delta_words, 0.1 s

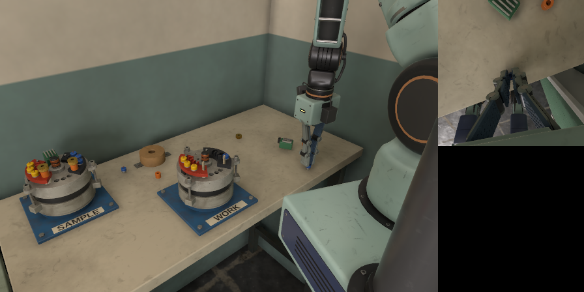R 244 478 729, 0 100 0, 86 0 51, 8. Base. Camera 513, 0 52 86, 100 0 0

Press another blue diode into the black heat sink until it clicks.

R down 2 close 8 B500500500
